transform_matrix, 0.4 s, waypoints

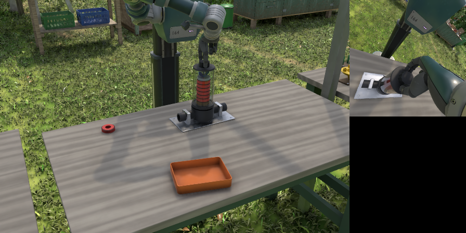R 388 -8 264, 1 0 -100, -96 29 -1, 48, tips 15 15 124, 24 78 125, 7 78 125, -10 40 66, -22 39 60. Base. Camera 1605 -613 738, -82 32 -47, 37 93 -1
matrix: -0.294 -0.956 0.009 0.388 -0.956 0.294 0.000 -0.008 -0.003 -0.009 -1.000 0.264; gripper: 0.048; thumb: 0.015 0.015 0.124; index: 0.024 0.078 0.125; middle: 0.007 0.078 0.125; ring: -0.010 0.040 0.066; little: -0.022 0.039 0.060
base: 0.000 0.000 0.000

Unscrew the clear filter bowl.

matrix: -0.953 -0.302 0.008 0.388 -0.302 0.953 0.004 -0.009 -0.009 0.002 -1.000 0.264; middle: 0.007 0.079 0.125; ring: -0.010 0.041 0.066; little: -0.021 0.039 0.060
